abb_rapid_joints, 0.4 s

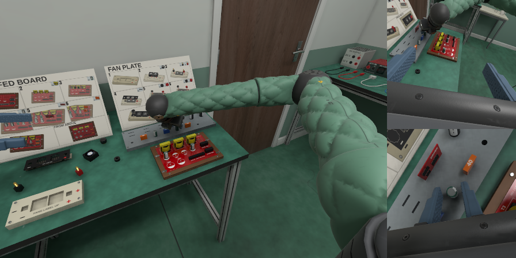R joints 88 48 -98 112 -131 97 114, 802 -283 46, 41 -46 -79, -75 -66 0, 31. L joints 44 58 -31 124 123 -54 143, 634 162 279, 6 -96 -27, -100 -7 4, 110. Torso joints 607. Base. Camera 140 -38 542, 72 -36 -59, -45 -90 0
T_ROB_R: MoveAbsJ [87.5,47.5,-98.3,111.5,-130.6,96.7,113.8], vmax, fine, tool0;
T_ROB_R: g_MoveTo 31.0;
T_ROB_L: MoveAbsJ [44.3,57.8,-31.0,123.9,122.8,-54.2,143.1], vmax, fine, tool0;
T_ROB_L: g_MoveTo 110.0;
Set_torso [607.4];
Set_base [0.0,0.0,0.0];

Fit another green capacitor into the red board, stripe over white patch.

T_ROB_R: MoveAbsJ [86.9,47.4,-98.4,111.3,-131.3,96.2,114.1], vmax, fine, tool0;
Set_base [0.1,0.0,0.0];
